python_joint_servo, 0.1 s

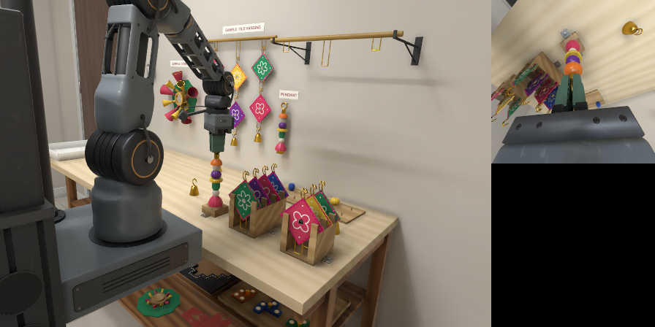R joints -16 2 123 0 55 37, 392 98 211, 0 0 -100, 35 93 0, 5. Torso joints 448. Base. Camera -228 -604 410, 71 66 -25, 69 -72 5
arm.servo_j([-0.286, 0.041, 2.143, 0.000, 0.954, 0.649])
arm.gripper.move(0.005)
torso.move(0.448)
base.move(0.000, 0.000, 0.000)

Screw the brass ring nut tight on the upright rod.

arm.servo_j([-0.283, 0.036, 2.149, 0.008, 0.945, 1.182])
arm.gripper.move(0.000)
